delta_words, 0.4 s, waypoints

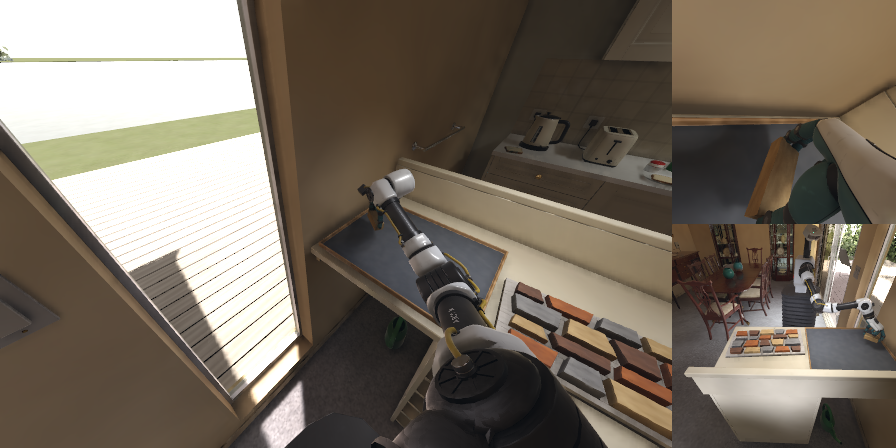R 162 496 687, 0 100 0, -12 0 99, 83, tips 15 -1 125, 24 99 125, 6 96 126, -10 42 56, -22 41 51. Base. Head -38 36. Camera 1463, 1 61 79, 100 -2 0

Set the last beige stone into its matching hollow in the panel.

R right 32 near 7 cw 34 close 15t503547494i498473501m500478498r500501500l500500500 B500500500 E501500
